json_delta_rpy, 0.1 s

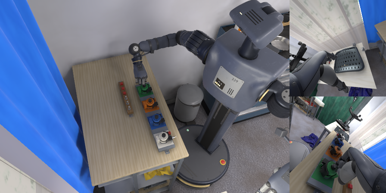R 238 -426 89, 9 18 -98, 39 90 20, 0, tips 22 44 81, 18 46 124, 6 44 75, -10 41 67, -22 39 60. L 376 366 399, 0 -1 -100, -100 0 0, 96, tips 15 12 123, 21 -106 124, 4 -106 125, -13 -107 122, -28 -104 102. Base. Camera 809 235 1199, -38 -43 -82, -75 66 0

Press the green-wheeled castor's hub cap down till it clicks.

{"right": {"position": {"x": 2.2, "y": 0.3, "z": 11.1}, "rotation": {"roll": 0.4, "pitch": -0.4, "yaw": 0.1}}}
